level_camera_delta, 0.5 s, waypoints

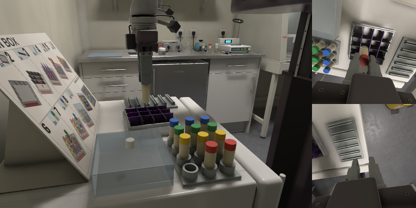R -36 75 822, 0 100 0, -20 0 98, 22. L -29 125 542, 1 100 -1, -26 1 97, 21. Base. Camera 276, 0 34 94, 100 0 0

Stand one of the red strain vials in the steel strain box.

R500500499 L498504504501500500496 B500500500
